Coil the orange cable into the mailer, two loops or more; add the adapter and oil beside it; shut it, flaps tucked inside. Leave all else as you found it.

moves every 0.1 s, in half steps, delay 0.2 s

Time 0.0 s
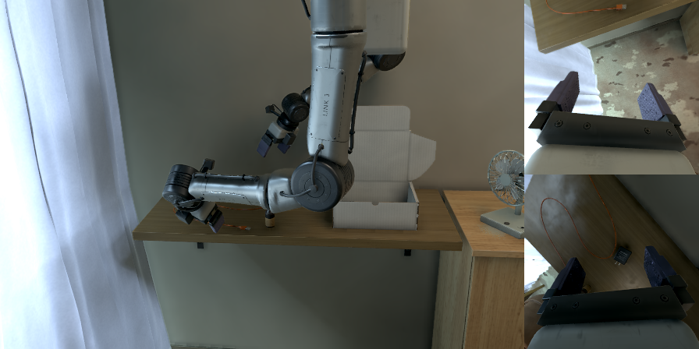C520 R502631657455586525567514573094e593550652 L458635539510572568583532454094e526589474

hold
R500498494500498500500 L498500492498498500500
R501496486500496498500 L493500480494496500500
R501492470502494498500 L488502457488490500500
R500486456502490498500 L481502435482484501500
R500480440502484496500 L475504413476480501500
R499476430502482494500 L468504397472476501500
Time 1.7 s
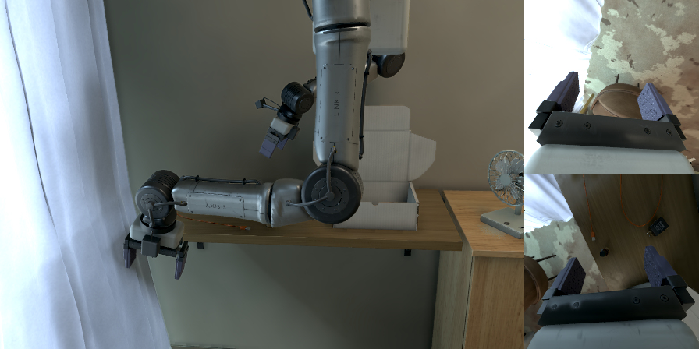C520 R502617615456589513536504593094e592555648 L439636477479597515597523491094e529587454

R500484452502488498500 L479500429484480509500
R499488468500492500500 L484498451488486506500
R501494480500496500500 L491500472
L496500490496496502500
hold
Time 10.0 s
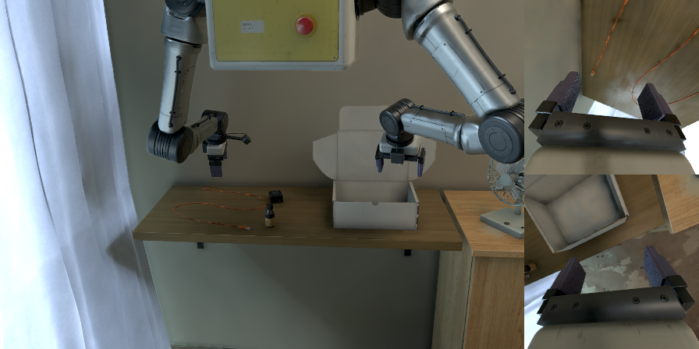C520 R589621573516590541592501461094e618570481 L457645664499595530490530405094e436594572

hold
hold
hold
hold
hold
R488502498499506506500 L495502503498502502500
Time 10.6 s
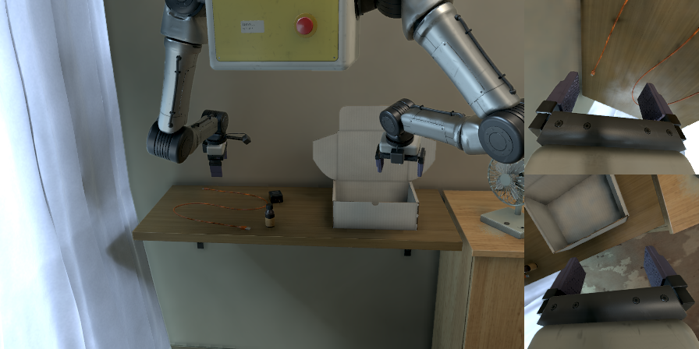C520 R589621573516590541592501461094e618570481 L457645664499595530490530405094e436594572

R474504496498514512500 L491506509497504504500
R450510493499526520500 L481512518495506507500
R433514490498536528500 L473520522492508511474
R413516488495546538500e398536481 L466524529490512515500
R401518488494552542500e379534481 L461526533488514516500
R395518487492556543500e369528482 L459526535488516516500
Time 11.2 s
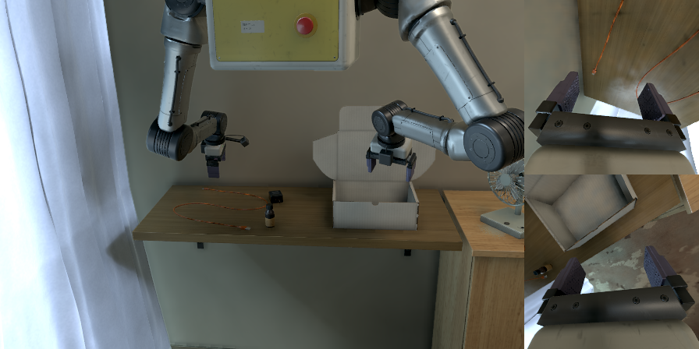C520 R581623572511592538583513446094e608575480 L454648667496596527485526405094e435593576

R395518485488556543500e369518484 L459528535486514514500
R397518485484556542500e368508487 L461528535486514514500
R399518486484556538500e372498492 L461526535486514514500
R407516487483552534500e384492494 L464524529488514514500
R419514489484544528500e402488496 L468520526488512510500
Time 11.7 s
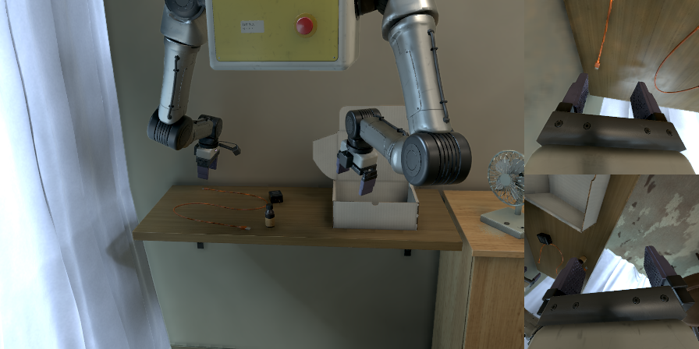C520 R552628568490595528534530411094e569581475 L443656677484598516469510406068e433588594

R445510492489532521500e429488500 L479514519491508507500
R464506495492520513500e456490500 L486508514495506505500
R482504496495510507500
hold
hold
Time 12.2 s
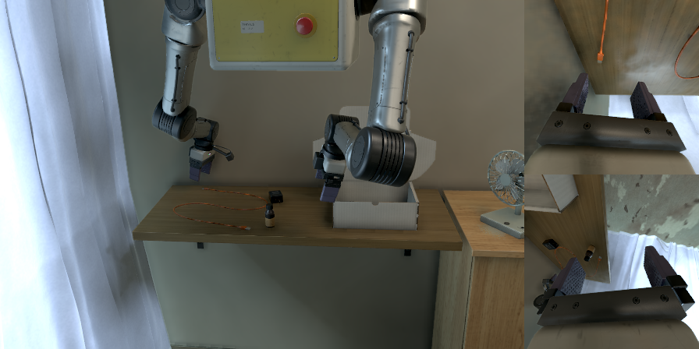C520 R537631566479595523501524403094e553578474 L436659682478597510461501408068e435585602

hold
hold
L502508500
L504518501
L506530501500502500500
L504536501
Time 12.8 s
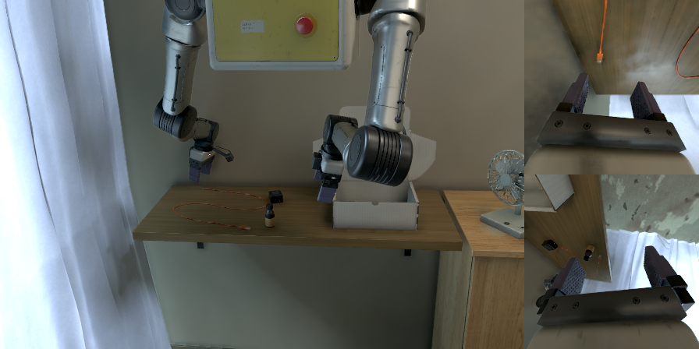C520 R536631566478595522499523403094e552578475 L436660682478597510461500408068e435585602

L502542498
L502544500500502500500
L498538502
L495530503
L496520501
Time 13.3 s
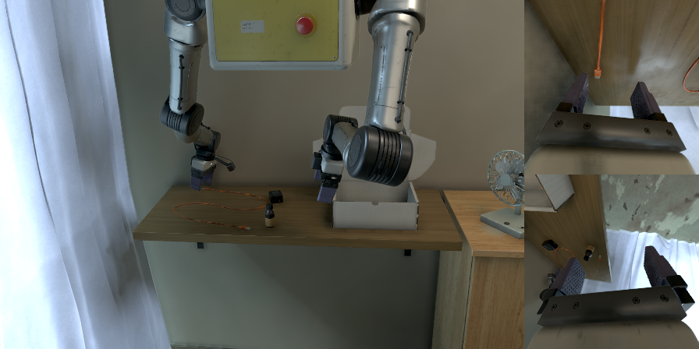C520 R536631566479595522499523403094e553578475 L437670682478597510459500409068e440584607

L498512502
hold
L498508500500500500460
L498508500500500500460
L498508500500500502460
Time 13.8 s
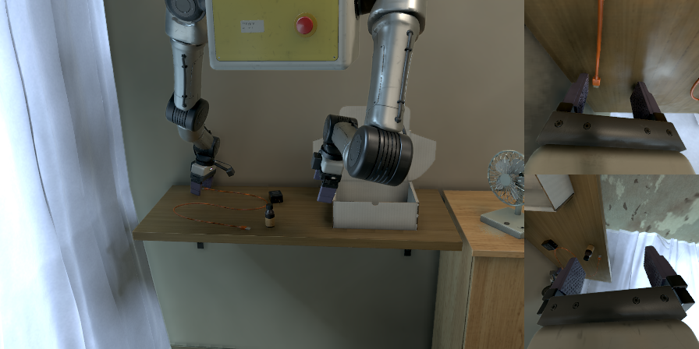C520 R536631566478595522499523403094e553578475 L436673682478597510459500409068e443583610

L498508500502500502460
L498508498502500502460
L499508496500500502460
L498508498500500502461
hold
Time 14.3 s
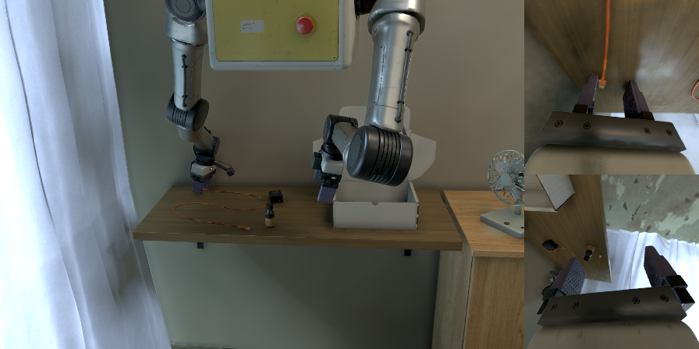C520 R536631566478595522499523403094e553578475 L436673683479597510459500409035e443583611

hold
hold
hold
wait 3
L499500496
L499488494502500500500
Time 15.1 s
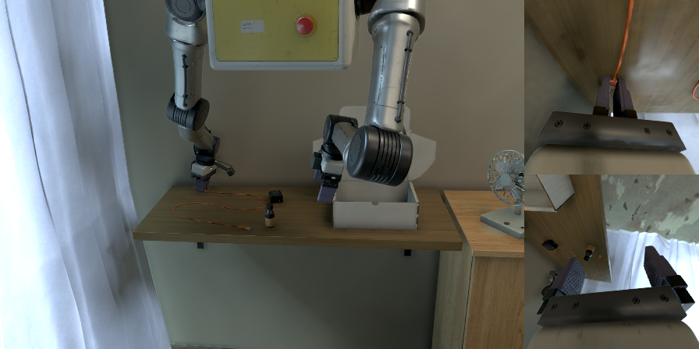C520 R536631566478595522499523403094e553578475 L437673683478597510459500409010e443582611

L508462489502504498500
L516438486505510497500
L527418478507518495500
L537404469509522493500e438514423
L544394462511526493500e436506426
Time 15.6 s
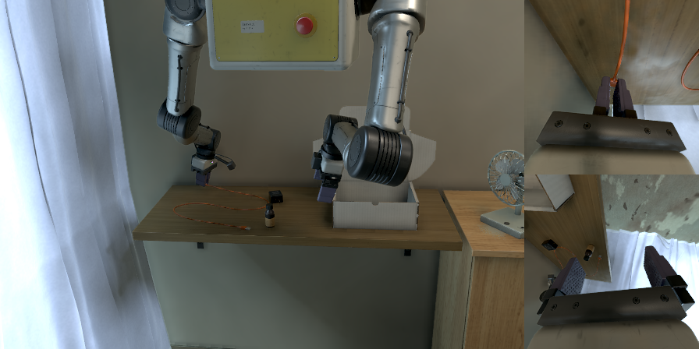C520 R536631566478595522499523403094e553578475 L439665681480597513455503411010e438586603

L550390461513530492500
L553392453511536493500
L554396445508540497500
L554406433506548503500
L555416423503556508500
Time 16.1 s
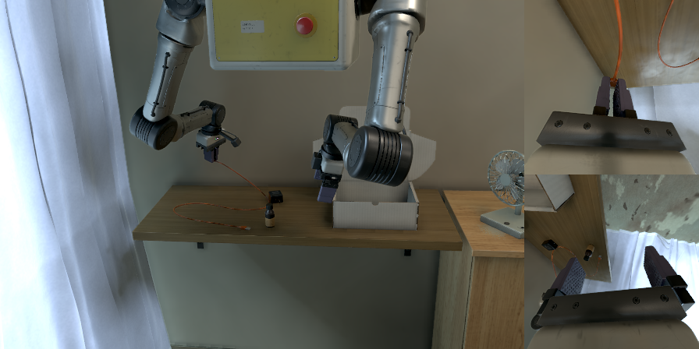C520 R536631566478595522499523403094e553578475 L451638670490596527433514427010e423587585

L557426411498566516500
L558432403495572522500e448470495
L556436401495574523500e453468505
L552440400495574523500e460472513
L538452404495574523500
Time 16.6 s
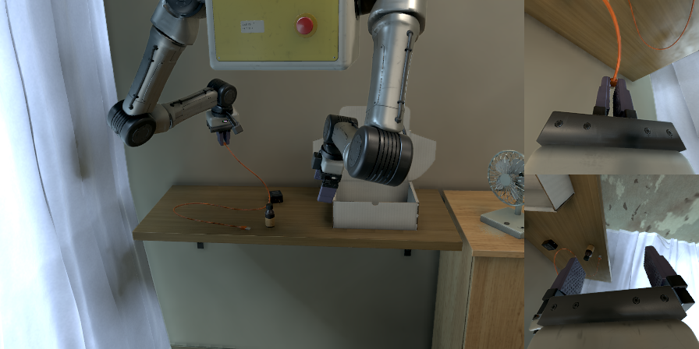C520 R536631566478595522499523403094e553578475 L465618649495595531404504472010e410582578

L519468410495576523500
L491490420494580525500
L468510427494582527500
L448524436494584527500
L437534445494582525500
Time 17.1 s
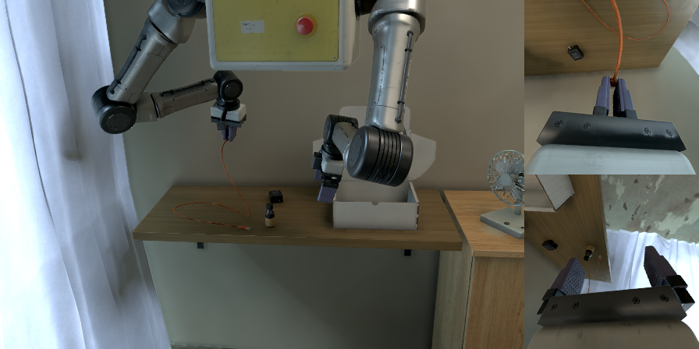C520 R536631566478595522499523403094e553578475 L470610626495595531409483538010e399573580

L430538466497576524500
L424540491497570522500
L420542523495562520500
L414542550496554518500
L411544570498550516500
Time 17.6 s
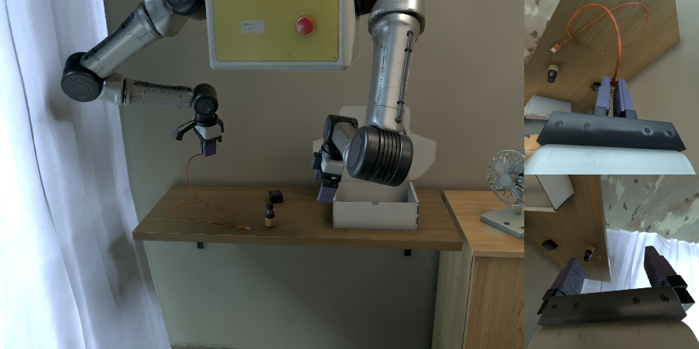C520 R536631566478595522499523403094e553578475 L453619618495595531458470586010e381552582

L410544578498548516500
L414544581498548516500
L422544580498548516500
R495502503 L443550577497556518500
R487506508500502502500 L467554574497562520500
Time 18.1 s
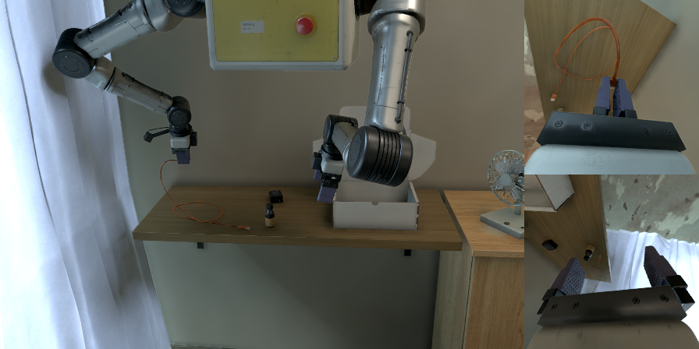C520 R536631566478595522499523403094e553578475 L430630636495595530503470595010e376537590

R475512517498506502500 L505558561497570522500
R464518523497508504460 L538560544496578526500
R454524528495510505460 L568560518496582526500
R447528533495512505460 L585558496496582526500
R440528536495512505500e468514544 L597558473496578526500
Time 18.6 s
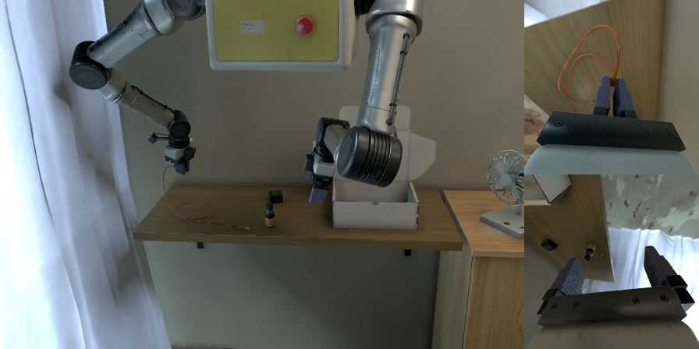C520 R530634570477595522495521402094e549579478 L429645651495595530562479576010e383546596

R438528536495512505500e481518546 L603558460497574524500
R445528535493512505460e497524548 L600562451497558518500
R443528534493512507460e509528552 L590566452498540512500
R442528536495512507465e516530555 L569566455499520506500
R443528534495512505500e516528557 L552560461
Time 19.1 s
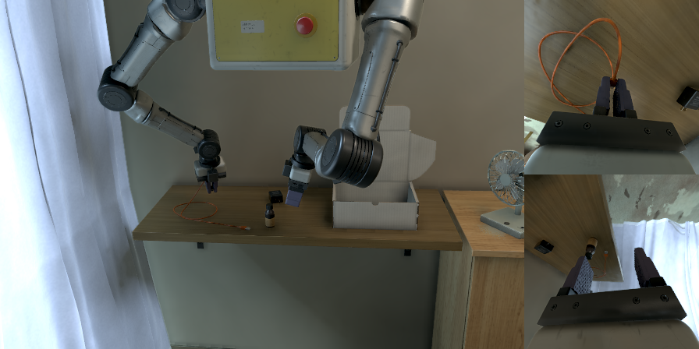C520 R515641579475595520483516403062e542584489 L453660643495595530597496526010e397563601

R449526531495510505500e513524554 L530544472500498500500
R454522528495510505500e509518548 L514526484500496500514
R467516522e509514538 L505510495
R478510513498504502500e507510525
R489504505e504506513
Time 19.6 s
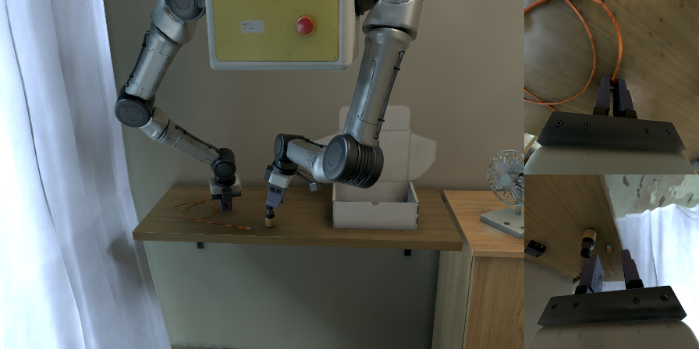C520 R502648587473595518473510404031e545590503 L463672636495595530598498522010e408574598

hold
hold
hold
hold
hold
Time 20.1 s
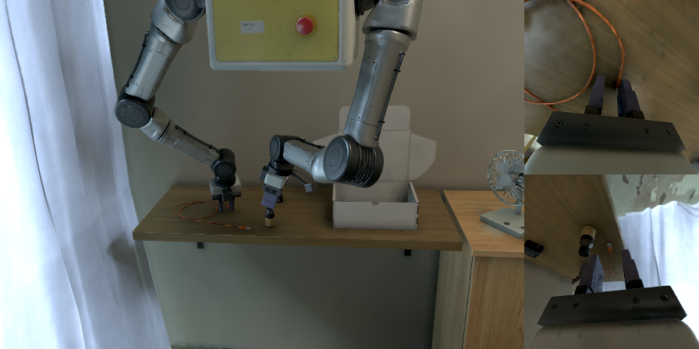C520 R500648588473595517472510404031e546591506 L463672636495595530598498522024e409574598

hold
R498502502 L500490500
R495504503500502500500 L500478500500498498500
R493504505500502502500 L498466502501490496500
R489504507498502502500 L495462503499480494500
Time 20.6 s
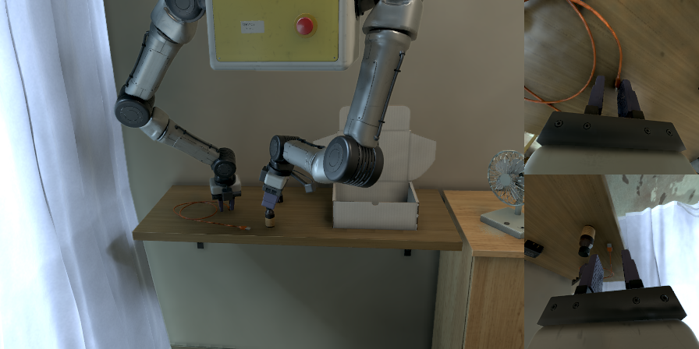C520 R500649588473595518472510404031e546591506 L463671636495595530598498522024e408574598

R487506508498502502500e498502514 L497464506498462488500
R484508510498504502500e501504518 L495470507498444484500
R484508510e505506519 L493482509499426480500
R485506508500504500500e509506521 L493492507497422477500
R489504505e535514527 L495498505498446484500
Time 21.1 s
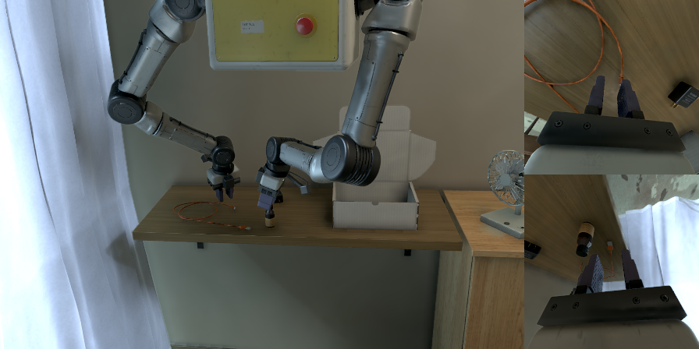C520 R497650590472594517469508405031e545592509 L462662637495596528585489551024e404571597

Re559520537 L497500504499478494500
Re572522545
Re572518549
Re569514554
R500500500e565510558
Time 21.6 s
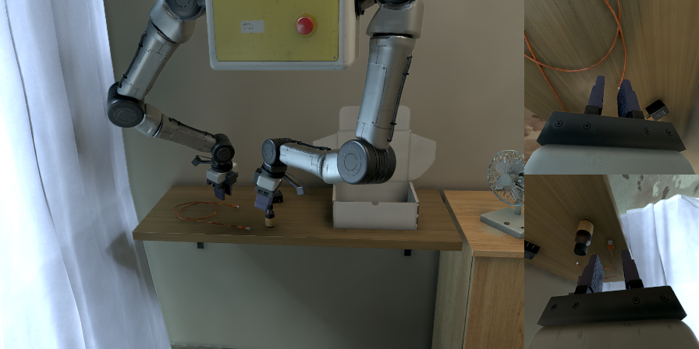C520 R495651591472594518468508406031e555595517 L462662638496597525563483576024e403573593

R500500502e555504556 L498500502500492498540
R493504505498500502500e527502540 L495498505499460490540
R487506508497502504500e499500522 L493498507499428482540
R483508508497504504500 L491498509497410477540
R482508510498504502500 L490498511497406477540
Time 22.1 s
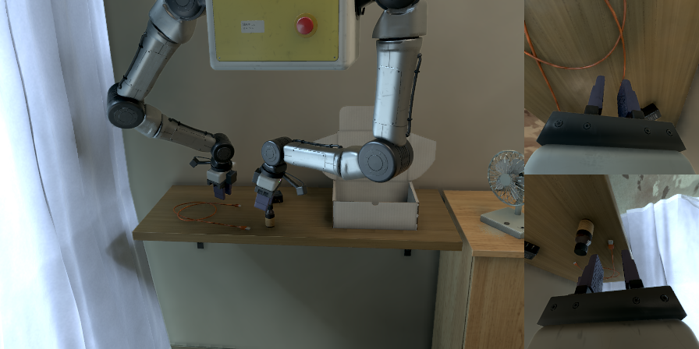C520 R494652592472594517468507406031e569598530 L461661639496597524548481586024e403573592

R484508510 L490498511497408479532
R484506512498502502500 L492498511497408479500
R484508510498504502500 L492498511497408481500
R484508510 L490498511496406483500
R484508510500504502500 L490498511494406485500
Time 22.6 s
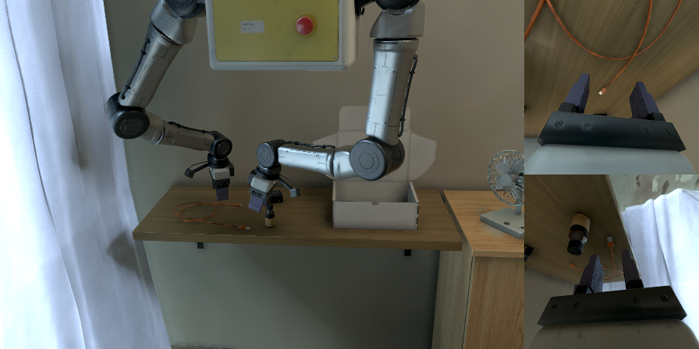C520 R490654594471594516465505406031e565597533 L459661642497598518466482592069e406578584

R482506510498504502500 L491498509494406485500
R482508510 L492496511496406487500
R484508510498502502500 L490498511495406489500
R485508508500504502500e490496515 L492498511495406489500
R485508508498504502500e491496519 L492498511495406491500
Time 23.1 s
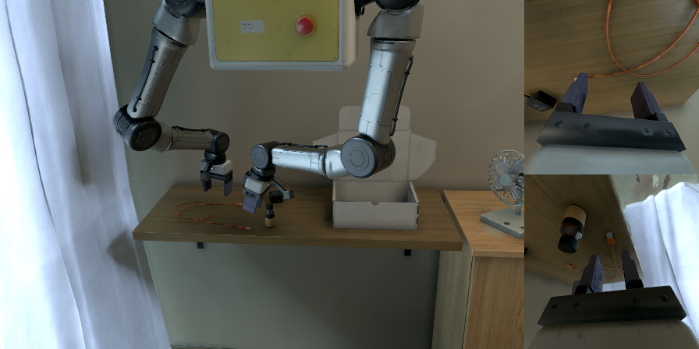C520 R486656597470594515462503407031e560597536 L456660644498599511407494536070e414585576

R484506510e487496518 L490496511495406491500
R484506512498504502500e484496514 L490498511495406493500
R482508510 L490498511495406495500
R485508508500504500500 L492498511495408495500e551518497
R487506508500502500500 L492496511494416497500
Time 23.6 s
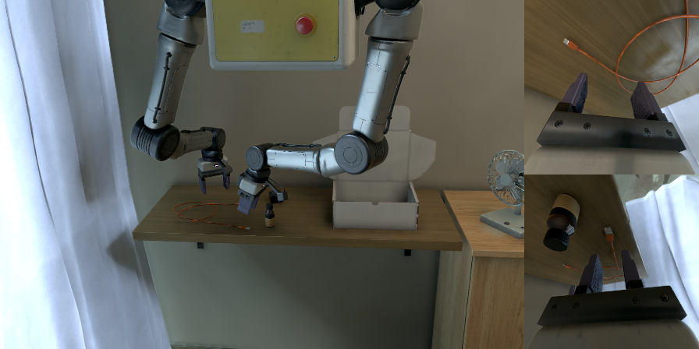C520 R482658599469594515459501409031e556596540 L454660647499600505411501455070e427591571

R487506508498502502500 L493496509496430497500
R491506507498502502500e496498514 L497498506496450499500
Re502498514 L498500502498468500500
L498500502498484500500
hold
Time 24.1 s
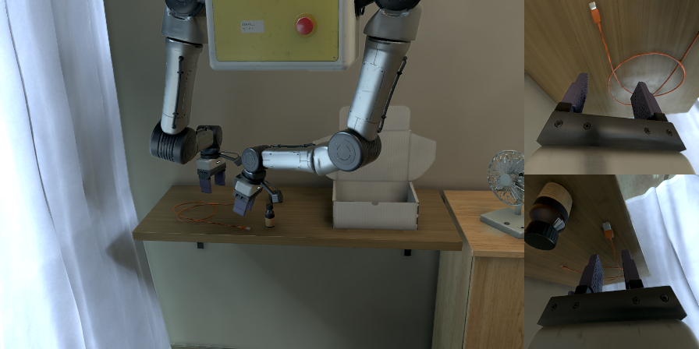C520 R478659601469594515457500410031e553595543 L452659649500600500453500412070e438595570

hold
hold
hold
hold
Re512500516
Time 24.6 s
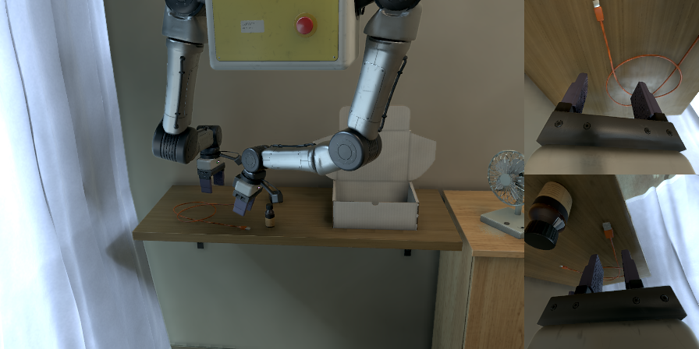C520 R479659601469594515457500410031e553594544 L452659649500600500457500410070e439595571

R498500502e527498538
Re539494556
R502500502e540490562
Re535486564
Re529482565
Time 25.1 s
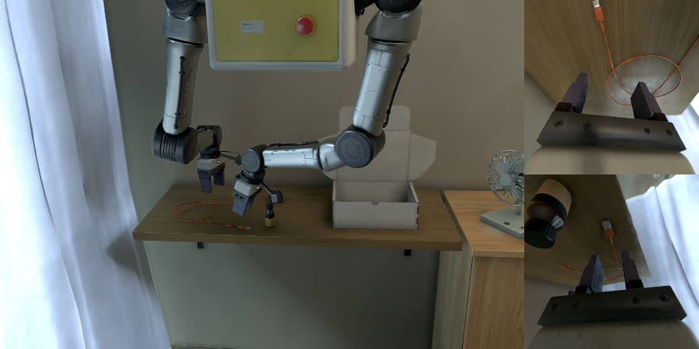C520 R478659601469594515457500410031e558594550 L452659649500600500457500410070e439595571

Re525478566
Re521474568
Re515470567
Re509468566 L500500500500500500496
R500504500e503474549 L500504500
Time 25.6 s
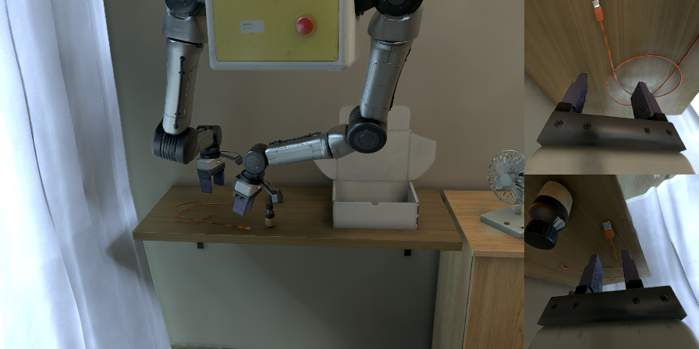C520 R478659601469594515457500410031e565589567 L452659649500600500457500410070e439595571

R500508500e497486524 L500508500500502500500
R500516500500496500500 L499518496
R500526502500494500500 L495528493500504500500
R499534504500494500500 L493536493500504500496
R497536504500496500500e476498501 L493540495500504500500
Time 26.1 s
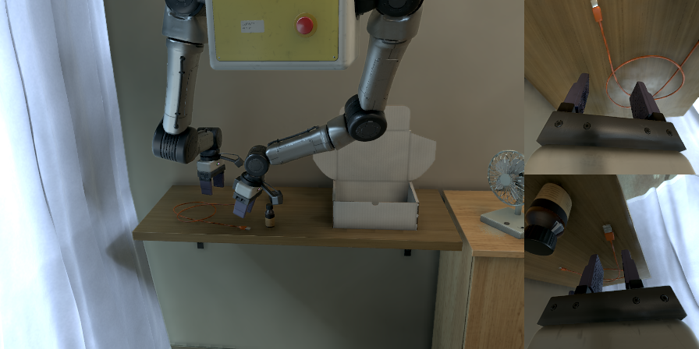C520 R478662601469594515458500409031e565584576 L452662649500600500456500410066e439595571

R493534503500496500500e471494506 L495540495500504500496
R493530505e471492508 L496536497
R495522503 L498530498
L500524498
L500516500
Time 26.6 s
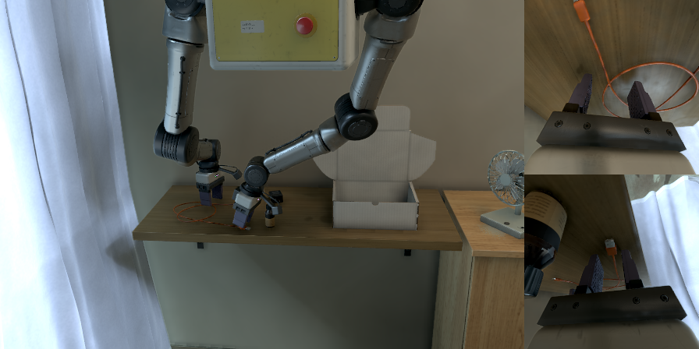C520 R477670602468594513461500408031e559583577 L450671648500600499453500412058e440595572

hold
hold
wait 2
R500498500
Re509508507 L500498500e495510493
Re514518512 Le491522491
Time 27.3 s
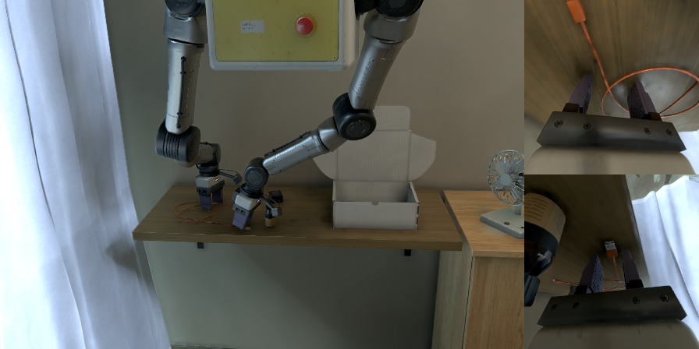C520 R477671602468594513461500408031e558583577 L450674648500600500453500412058e441595573

Re520528513 Le490532486
Re521528511 Le491532489
R500500500e517526510 L500502500e493530489
Re511520510 Le495524493
R500502500
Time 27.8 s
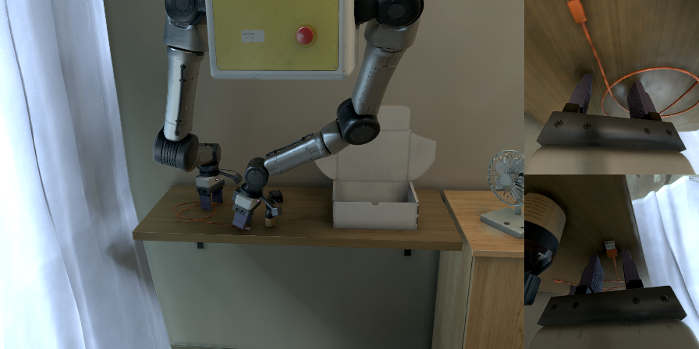C520 R477671602468594513461500408031e561588579 L450674648500600500453500412058e439600571

hold
hold
hold
hold
R500502500
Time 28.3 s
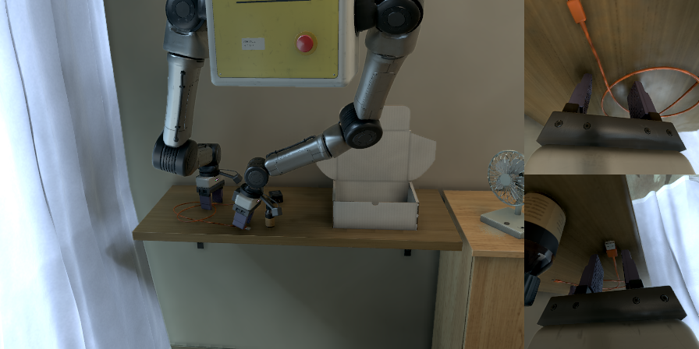C520 R477671602468594513461500408031e563590580 L450674648500600500453500411058e438603571

R498506502 L500502500
R498508502 L500504500502502500500
R496510499
R498508500 L498504500
R498506500
R500504500500502500500
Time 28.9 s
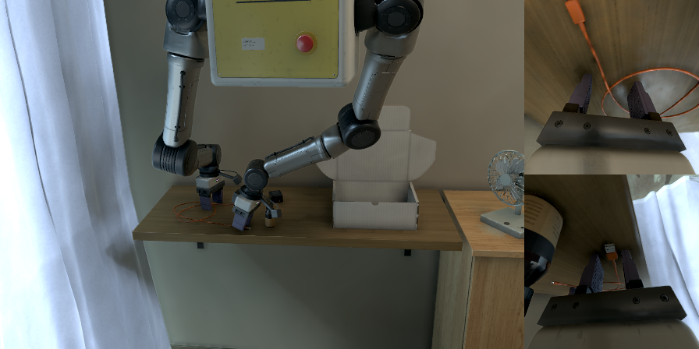C520 R477673602468594513461500408031e562591579 L450675648500600500453500412058e438603570

hold
R500502500500500500496 L498504500500500500496
hold
hold
hold
R498502500500500500496 L498504498500500500496
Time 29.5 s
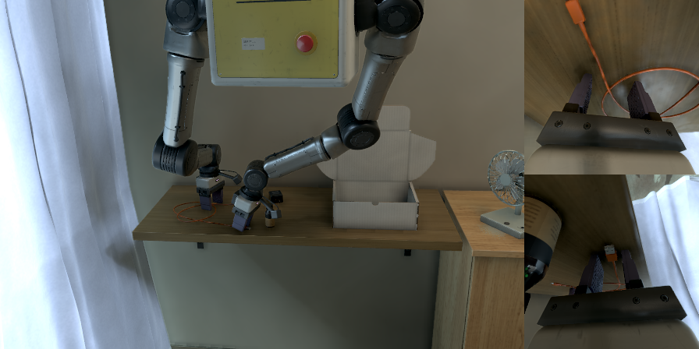C520 R477673602468594513461500408031e561591579 L450675648500600500453500412058e438603571

hold
R498502500500500500496 L498504498500500500496
hold
R500502502500500500496 L500504500500500500496
hold
